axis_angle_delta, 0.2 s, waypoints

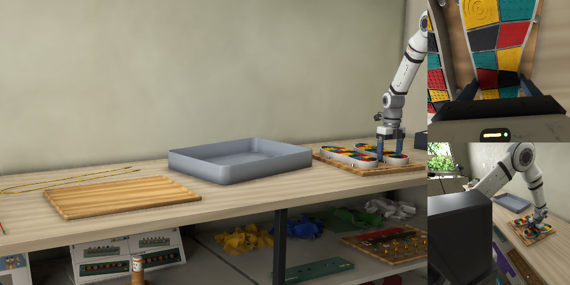R -82 -512 37, 0 -1 -100, -100 3 0, 88. Base. Camera 1561 1006 492, -48 -86 -19, -88 48 1

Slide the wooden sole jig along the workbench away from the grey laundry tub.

position: -0.3 -0.2 0.0; rotation: -0.14 0.97 -0.18 0.1; gripper: 7.6
base: 0.0 0.0 0.0
